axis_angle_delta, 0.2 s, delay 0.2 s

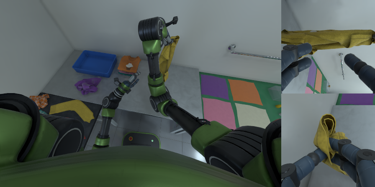R 642 -111 437, 40 -60 -70, -92 -24 -32, 0, tips 0 -7 146, 12 5 147, -12 6 147. L 483 63 280, 82 -56 -12, -4 -26 96, 46, tips 0 32 145, 12 -31 147, -12 -31 146. Base. Head 5 62. Camera 97 7 784, 47 4 -88, 9 -100 0

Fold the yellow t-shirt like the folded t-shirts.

right position: 0.0 0.0 0.0; rotation: -0.04 0.06 1.00 1.5; thumb: 0.0 1.9 -1.0; index: 0.0 -1.6 -0.8; middle: 0.0 -1.6 -0.7
left position: 0.6 -0.6 0.2; rotation: 0.30 -0.95 0.00 4.6; gripper: 3.3; thumb: 0.0 -0.7 0.0; index: 0.0 0.6 0.0; middle: 0.0 0.6 0.0
base: 0.0 0.0 0.0
